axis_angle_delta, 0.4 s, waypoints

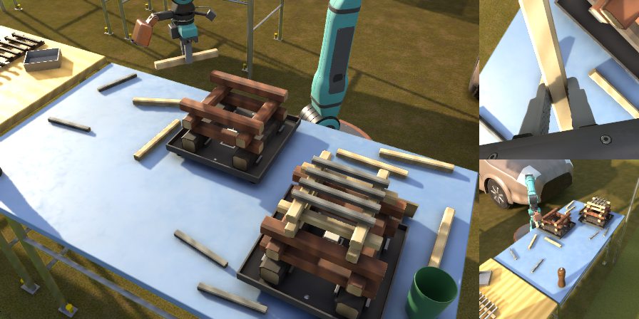R 417 -379 200, 0 -1 -100, 66 75 -1, 21. Base. Camera 1428 260 849, -67 -30 -68, -41 91 -1

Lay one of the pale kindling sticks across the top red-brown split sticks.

position: 7.6 11.6 3.5; rotation: 0.02 -0.01 1.00 27.7; gripper: 0.1
